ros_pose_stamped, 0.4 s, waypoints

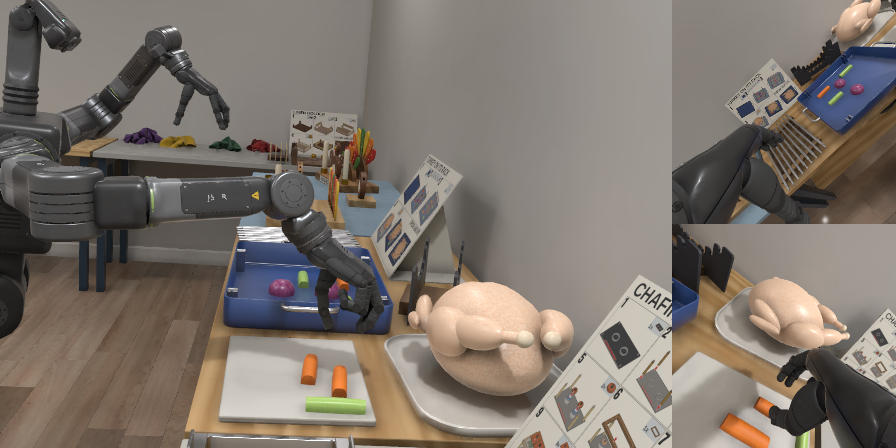R 516 -563 962, 0 0 -100, 94 -34 0, 35, tips 15 22 124, 24 72 125, 6 72 125, -10 40 66, -22 39 60. L 420 290 1184, 0 0 -100, -91 42 0, 96, tips 15 12 123, 21 -106 124, 4 -106 125, -13 -107 122, -28 -104 102. Base. Camera 113 -1554 1349, 35 91 -21, 94 -34 8
right_pose: {position: {x: 0.5156, y: -0.5632, z: 0.9625}, orientation: {x: -0.820, y: -0.572, z: -0.001, w: 0.002}}
right_gripper: {position: 0.0352}
right_thumb: {thumb_x: 0.0152, thumb_y: 0.0217, thumb_z: 0.1242}
right_index: {index_x: 0.0238, index_y: 0.0718, index_z: 0.1253}
right_middle: {middle_x: 0.0063, middle_y: 0.0720, middle_z: 0.1250}
right_ring: {ring_x: -0.0097, ring_y: 0.0402, ring_z: 0.0658}
right_little: {little_x: -0.0216, little_y: 0.0392, little_z: 0.0596}
left_pose: {position: {x: 0.4203, y: 0.2900, z: 1.1836}, orientation: {x: -0.539, y: 0.842, z: 0.000, w: 0.001}}
left_gripper: {position: 0.0960}
left_thumb: {thumb_x: 0.0151, thumb_y: 0.0120, thumb_z: 0.1231}
left_index: {index_x: 0.0211, index_y: -0.1057, index_z: 0.1242}
left_middle: {middle_x: 0.0040, middle_y: -0.1062, middle_z: 0.1253}
left_ring: {ring_x: -0.0125, ring_y: -0.1069, ring_z: 0.1215}
left_little: {little_x: -0.0281, little_y: -0.1044, little_z: 0.1022}
base: {forward: 0.0000, left: 0.0000, turn_left: 0.000}

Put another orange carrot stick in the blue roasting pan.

right_pose: {position: {x: 0.5002, y: -0.5983, z: 0.9410}, orientation: {x: -0.822, y: -0.569, z: 0.003, w: 0.002}}
right_gripper: {position: 0.0349}
right_thumb: {thumb_x: 0.0155, thumb_y: 0.0217, thumb_z: 0.1242}
right_index: {index_x: 0.0237, index_y: 0.0714, index_z: 0.1253}
right_middle: {middle_x: 0.0062, middle_y: 0.0715, middle_z: 0.1249}
right_ring: {ring_x: -0.0097, ring_y: 0.0402, ring_z: 0.0659}
right_little: {little_x: -0.0215, little_y: 0.0392, little_z: 0.0597}
left_pose: {position: {x: 0.4202, y: 0.2899, z: 1.1837}, orientation: {x: -0.540, y: 0.842, z: 0.000, w: 0.001}}
